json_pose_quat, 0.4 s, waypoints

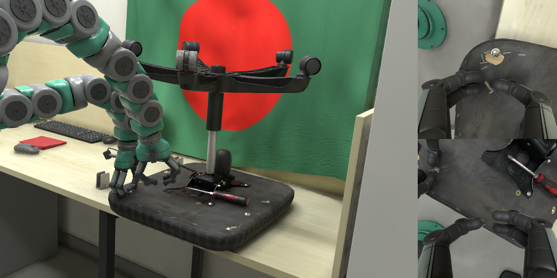R 674 -366 141, 33 -8 -94, 43 -87 23, 15, tips 0 -17 129, 12 15 131, -12 15 130. L 720 -224 64, 0 -1 -100, 100 -4 0, 14, tips 0 16 129, 12 -15 130, -12 -15 130. Camera -406 -931 591, 90 36 -25, 39 -92 7
{"right": {"position": [0.674, -0.366, 0.141], "rotation": [0.081, 0.955, 0.239, 0.154], "gripper": 0.015, "thumb": [0.000, -0.017, 0.129], "index": [0.012, 0.015, 0.131], "middle": [-0.012, 0.015, 0.130]}, "left": {"position": [0.720, -0.224, 0.064], "rotation": [0.003, 0.720, 0.694, -0.001], "gripper": 0.014, "thumb": [0.000, 0.016, 0.129], "index": [0.012, -0.015, 0.130], "middle": [-0.012, -0.015, 0.130]}}

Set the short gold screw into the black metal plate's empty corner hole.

{"right": {"position": [0.674, -0.365, 0.141], "thumb": [0.000, -0.016, 0.130]}, "left": {"position": [0.720, -0.224, 0.061], "rotation": [0.002, 0.720, 0.694, -0.001], "gripper": 0.004, "thumb": [0.000, 0.011, 0.129], "index": [0.012, -0.009, 0.130], "middle": [-0.012, -0.009, 0.130]}}
